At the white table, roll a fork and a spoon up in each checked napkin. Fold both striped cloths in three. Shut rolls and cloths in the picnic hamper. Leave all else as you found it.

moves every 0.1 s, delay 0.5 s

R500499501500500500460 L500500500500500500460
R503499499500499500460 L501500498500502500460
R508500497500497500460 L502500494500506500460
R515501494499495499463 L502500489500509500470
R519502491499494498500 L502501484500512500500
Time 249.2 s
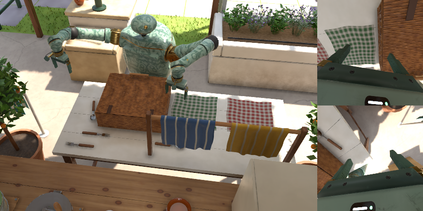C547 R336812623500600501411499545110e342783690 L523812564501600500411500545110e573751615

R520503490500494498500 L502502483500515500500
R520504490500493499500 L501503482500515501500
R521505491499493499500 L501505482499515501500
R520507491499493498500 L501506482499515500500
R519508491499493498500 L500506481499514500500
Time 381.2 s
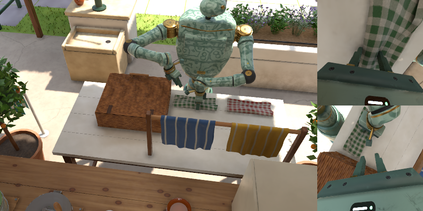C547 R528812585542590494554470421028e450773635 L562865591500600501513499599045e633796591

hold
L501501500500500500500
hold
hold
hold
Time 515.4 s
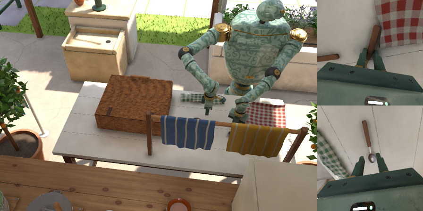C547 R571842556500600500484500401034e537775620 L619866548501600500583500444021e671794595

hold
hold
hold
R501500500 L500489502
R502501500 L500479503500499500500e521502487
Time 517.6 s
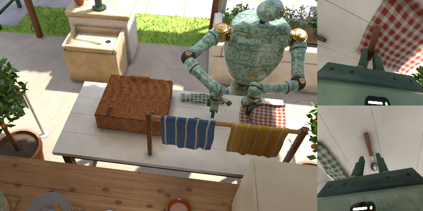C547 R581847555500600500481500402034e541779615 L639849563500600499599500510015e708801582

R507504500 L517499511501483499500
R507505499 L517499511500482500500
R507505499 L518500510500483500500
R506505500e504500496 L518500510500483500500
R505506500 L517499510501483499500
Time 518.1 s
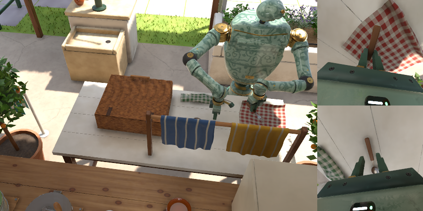C547 R585850554500600500480500402034e544780613 L649849569500600499591500542015e720800581

R505506499 L516499510501483499500
R504507500 L516500510500483500500
R503508500 L516501510500483500500e516500504
R503510500 L515501510500483500500e515502505
R503512500 L515504510500483499500
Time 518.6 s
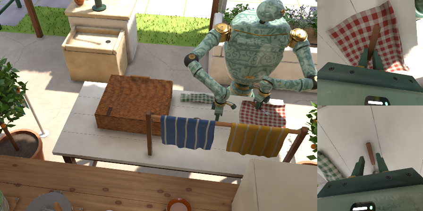C547 R588853554500600500481500402034e546782611 L658849574500600499572501570015e730798581

R502514500 L514507509501483499500
R501515500 L513508509501483500500
R501515500 L512508508500485500500
R501511500 L509506506500489500500
R501507501 L505504504500493500500
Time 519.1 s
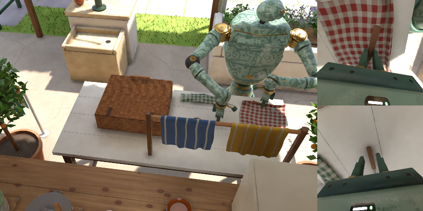C547 R590857553500600500481500402034e548784610 L666849579500600499549501587015e739796583

R500503501 L503502502500496500500
hold
hold
hold
R500500500500500500495 L499504501
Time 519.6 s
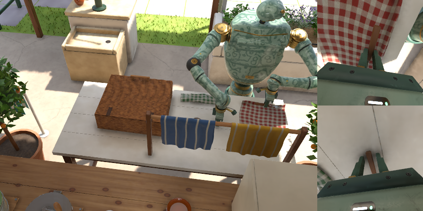C547 R591865553500600500481500402034e550789610 L673854584500600500520500598015e745797586

L499508501
R500499500500500500495 L499512500
L500515500
R500499501500501500495 L500517501500499500500
R500500501 L499516501
R500500500500500500495 L499512501
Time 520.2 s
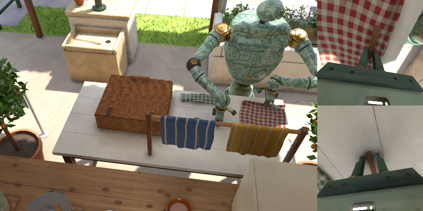C547 R591866553500600500481500402029e550789610 L673855584500600500518500598015e746798586

L499507501
R500499500500500500495 L500503501
hold
hold
R500500501
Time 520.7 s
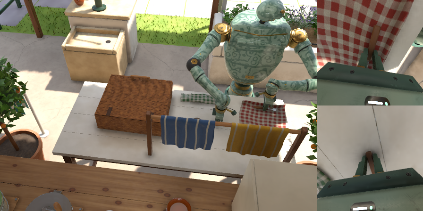C547 R591866553500600500480500402019e550789610 L673863584500600500517499598015e745803588

hold
hold
L500500500500500500511
hold
hold
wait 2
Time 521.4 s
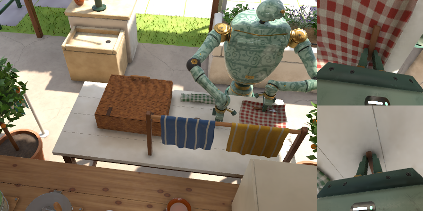C547 R591866553500600500480500402015e550789610 L673865584500600500517500598015e745804589

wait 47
R500489500 L500489500500500500504
R502478501 L502478501
R509471503500499500500 L511471501
R519470506500498500500 L521471502
R530476508 L528478503
R539485510501499500500 L533486503
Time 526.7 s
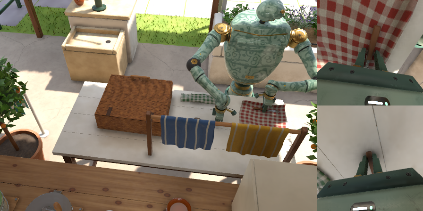C547 R591866553500600500480500402015e550789610 L673865584500600500517500598026e745804589

R542490511 L534491503e532493518
R543493511500499500500 L533494503
R543496512500498499500 L531496504500500500500
R543498512 L528497504
R543498512 L525499504500499500500
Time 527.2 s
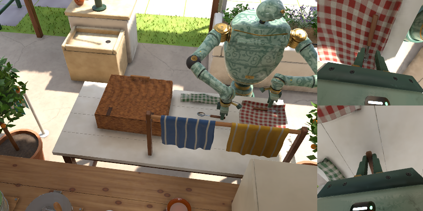C547 R598852555500600500482500402015e550783608 L681852585500600500517500599030e753795588

R543499512 L523500503500499501500
R543500513 L521500503500499501500
R542500513 L519500503500498501500
R542501513 L518499502
R543501512 L517499503500499502500
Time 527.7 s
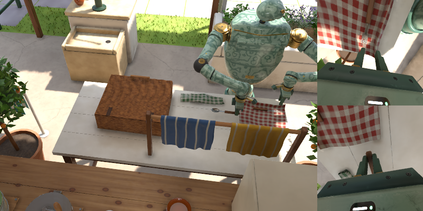C547 R622849561500600500484500401015e562783601 L698849586500600500517500599030e770791599

R543501511500500500500 L518500503500499502500
R543502512 L519500502500499502500
R543503511 L520500501
R543505509 L520500501500499502500
R540510508 L520501501
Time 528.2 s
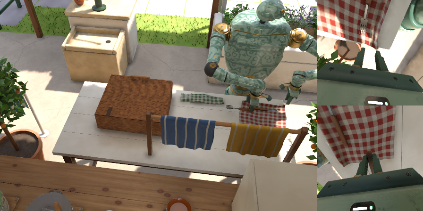C547 R643849567500600500484500401015e579786595 L709849588498600500515500599030e780787609

R535514507 L520502501501500502500
R526512504 L515502500
R517508503 L509502500500500501500
R508503501 L504501500
hold
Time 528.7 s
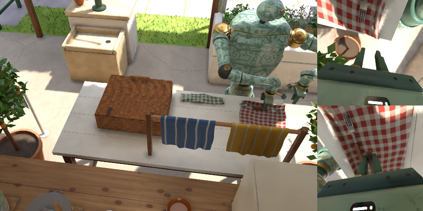C547 R670851573500600500484500401015e600788593 L720849589494600500513501599030e788781620

L500499501
hold
R499500501
R499503500
R499507500
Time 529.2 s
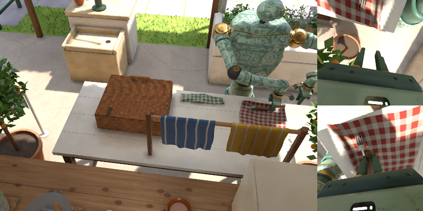C547 R682857576500600500484500401015e613792596 L727850589491600501513500599030e791778627

R500510500
R500512499
R499513499
R498513499501500500500
R499509499
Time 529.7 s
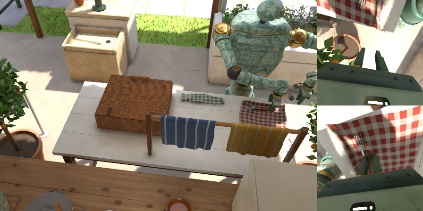C547 R682858575500600500484500401015e613792596 L727850589492600501513500599030e791777627

R500505500
hold
R500501500
hold
hold
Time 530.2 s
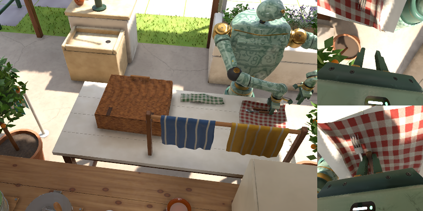C547 R682864575500600501484501401015e614796597 L727850589492600501513500599030e791777627

R500500501500500500510
R500500500500500500504
R500500500
hold
hold
hold
